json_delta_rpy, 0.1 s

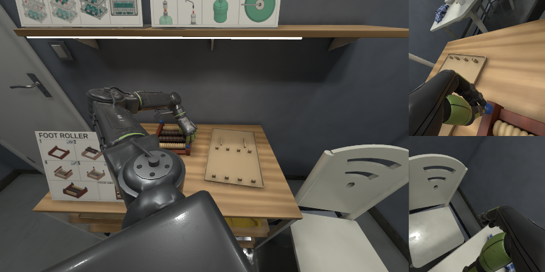R 454 -186 381, 0 0 -100, 100 0 0, 96, tips 15 -12 123, 21 106 124, 4 106 125, -13 107 122, -28 104 102. L 221 571 93, 0 0 -100, -27 96 0, 0, tips 15 -42 124, 23 -51 125, 6 -49 125, -10 -41 61, -21 -40 56. Base. Head 62 42. Camera 60 76 601, 35 65 -67, 88 -47 0

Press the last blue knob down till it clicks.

{"right": {"position": {"x": 0.1, "y": -0.5, "z": -0.1}}, "left": {"position": {"x": -6.3, "y": 3.0, "z": 13.1}, "grip": 0.25, "thumb": {"thumb_x": 0.0, "thumb_y": 13.4, "thumb_z": 0.9}, "index": {"index_x": 0.8, "index_y": -10.9, "index_z": 0.4}, "middle": {"middle_x": 0.6, "middle_y": -11.4, "middle_z": 0.6}, "ring": {"ring_x": 0.4, "ring_y": -0.5, "ring_z": 1.3}, "little": {"little_x": -0.1, "little_y": 0.0, "little_z": 1.0}}}
